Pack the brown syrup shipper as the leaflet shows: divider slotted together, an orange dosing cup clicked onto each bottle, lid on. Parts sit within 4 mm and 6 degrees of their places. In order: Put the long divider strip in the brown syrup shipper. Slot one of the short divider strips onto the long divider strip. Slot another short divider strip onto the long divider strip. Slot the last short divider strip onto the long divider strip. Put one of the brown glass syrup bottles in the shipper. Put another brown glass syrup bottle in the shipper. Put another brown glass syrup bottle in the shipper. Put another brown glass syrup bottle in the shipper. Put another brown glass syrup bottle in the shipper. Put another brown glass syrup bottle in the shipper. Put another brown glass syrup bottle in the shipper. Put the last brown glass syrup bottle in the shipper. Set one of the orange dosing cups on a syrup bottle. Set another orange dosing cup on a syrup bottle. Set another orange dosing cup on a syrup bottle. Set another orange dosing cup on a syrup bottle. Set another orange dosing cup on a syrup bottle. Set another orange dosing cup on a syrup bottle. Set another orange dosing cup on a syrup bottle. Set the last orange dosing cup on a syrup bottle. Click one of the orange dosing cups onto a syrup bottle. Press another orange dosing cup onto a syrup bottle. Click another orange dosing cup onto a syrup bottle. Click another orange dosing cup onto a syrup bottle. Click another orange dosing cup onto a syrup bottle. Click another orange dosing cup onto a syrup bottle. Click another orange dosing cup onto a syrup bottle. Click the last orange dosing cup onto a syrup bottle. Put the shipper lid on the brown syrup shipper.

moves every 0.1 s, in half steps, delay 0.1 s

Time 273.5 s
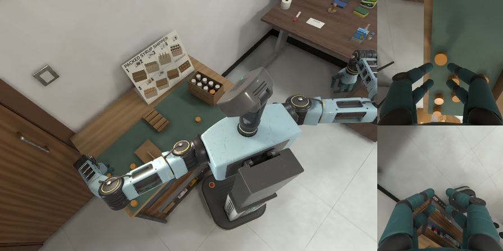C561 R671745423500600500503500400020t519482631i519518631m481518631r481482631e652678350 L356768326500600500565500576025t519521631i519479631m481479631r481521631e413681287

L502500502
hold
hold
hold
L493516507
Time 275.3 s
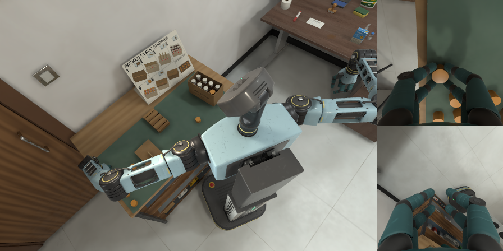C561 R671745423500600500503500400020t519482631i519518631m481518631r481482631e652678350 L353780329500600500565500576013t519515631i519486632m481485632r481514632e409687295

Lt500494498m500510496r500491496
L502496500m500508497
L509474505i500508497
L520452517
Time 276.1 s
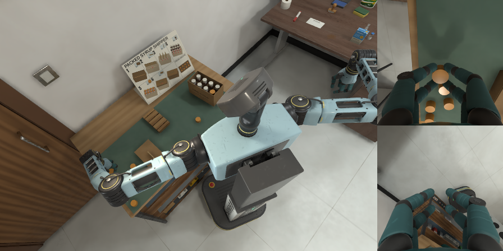C561 R670745423500600500503500400020t519482631i519518631m481518631r481482631e652678350 L360771335499600500565500576010t519514630i519487631m481487630r481513630e412683289

L601464579
L603468581
L605472583
L605474583
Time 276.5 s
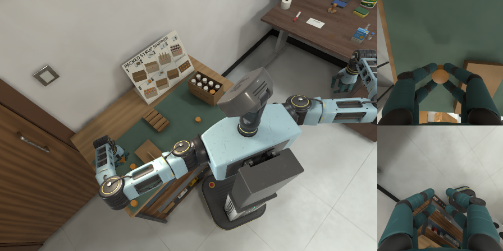C561 R671745423500600500503500400020t519482631i519518631m481518631r481482631e652678350 L378764349499600500565501576010t519514630i519487631m481487630r481513630e413681287

L605476583
L603476581
L603478581
L603478581
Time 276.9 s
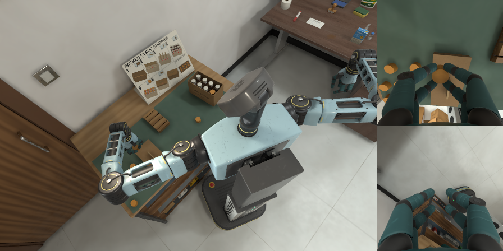C561 R671745423500600500503500400020t519482631i519518631m481518631r481482631e652678350 L397759364499600500565501576010t519514630i519487631m481487630r481513630e411683292

L603480581
L603480581
L605482581e481530590
L603482581e488528601
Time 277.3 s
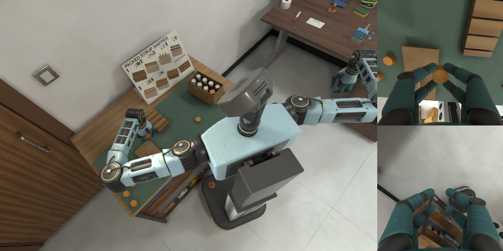C561 R671745423500600500503500400020t519482631i519518631m481518631r481482631e652678350 L416755379500600500565500576010t519514630i519487631m481487630r481513630e407688304

L603482581e493522606
L603482581
L603482581
L603484581
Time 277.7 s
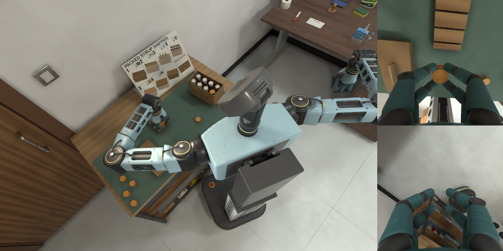C561 R671745423500600500503500400020t519482631i519518631m481518631r481482631e652678350 L435752394500600500565501576010t519514630i519487631m481487630r481513630e405693323

L603484579
L603484579
L603482579
L603484579
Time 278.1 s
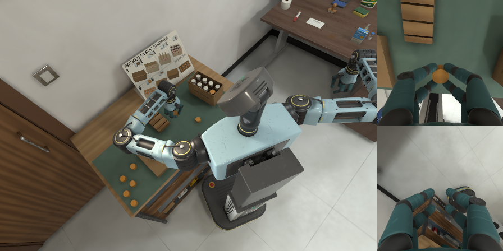C561 R671745423500600500503500400020t519482631i519518631m481518631r481482631e652678350 L454749409500600499565501576010t519514630i519487631m481487630r481513630e411697345

L603486579
L603486579
L603486581
L601488581
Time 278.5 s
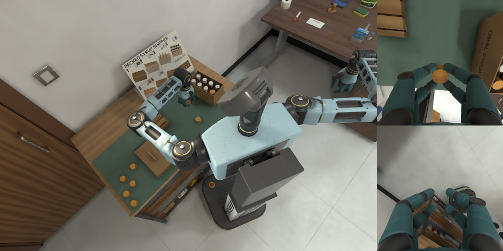C561 R671745423500600500503500400020t519482631i519518631m481518631r481482631e652678349 L475746425500600499565501576010t519514630i519487631m481487630r481513630e428697369

L601488581
L600490576
L590494569
L575498559
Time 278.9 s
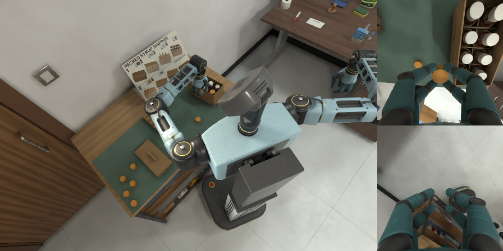C561 R671745423500600500503500400020t519482631i519518631m481518631r481482631e652678349 L492745438500600498565501576010t519514630i519487631m481487630r481513630e443696380

L551504542
L531508526
L513508512r501493498
hold
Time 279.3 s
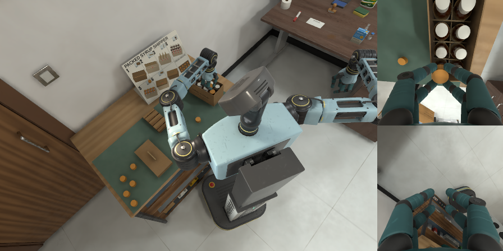C561 R671745423500600500503500400020t519482631i519518631m481518631r481482631e652678349 L504745447500600499565501576010t519514630i519487631m481487630r481513630e458694385

hold
L498498498
hold
hold
hold
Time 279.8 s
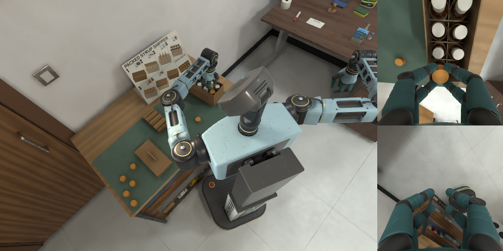C561 R671745423500600500503500400020t519482631i519518631m481518631r481482631e652678349 L504746448500600500565500576010t519514630i519487631m481487630r481513631e459694386

L497498496
hold
L497498496
hold
hold
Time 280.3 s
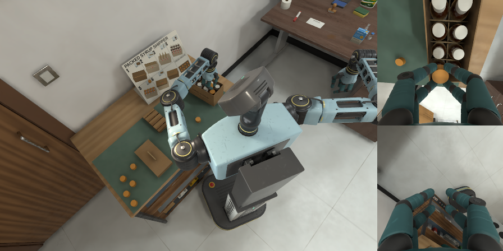C561 R671745423500600500503500400020t519482631i519518631m481518631r481482631e652678349 L504746447500600500565500576010t519514630i519487631m481487630r481513631e458694386

L479508508
L461516520500500498500
L457522523
L468522518502500498500
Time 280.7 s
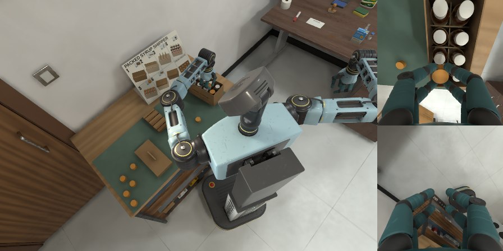C561 R671745423500600500503500400020t519482631i519518631m481518631r481482631e652678349 L500748450501600500565500576010t519514630i519487631m481487630r481513631e458694385

L481520508
L492518501
L498514498
L500510498
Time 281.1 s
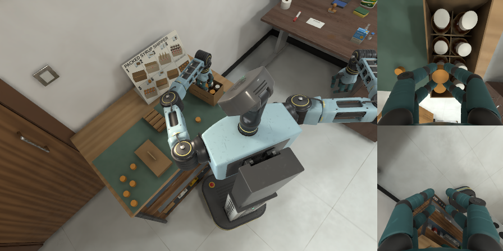C561 R671745423500600500503500400020t519482631i519518631m481518631r481482631e652678349 L497752452501600500565499576010t519514630i519487631m481487630r481513631e458696385

L498508498
L498508498
L498508498
L500506498
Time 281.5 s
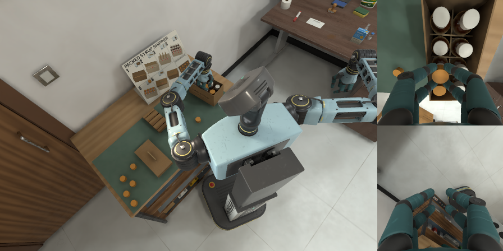C561 R671745423500600500503500400020t519482631i519518631m481518631r481482631e652678349 L497754452501600500565499576010t519514630i519487631m481487630r481513631e458697385

L500506498
L500506498
hold
hold
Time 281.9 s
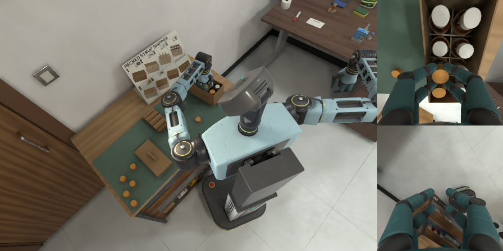C561 R671745423500600500503500400020t519482631i519518631m481518631r481482631e652678349 L497755452501600500565499576010t519514630i519487631m481487630r481513631e459697385

hold
L498500498t499496499i501507498m501505499r501494498
L496500500t500499499i500502499m500502499r500498499
L494498503t500501500i500499500m500499500r500501500
L489498505t500503500i500497500m500497500r500503500
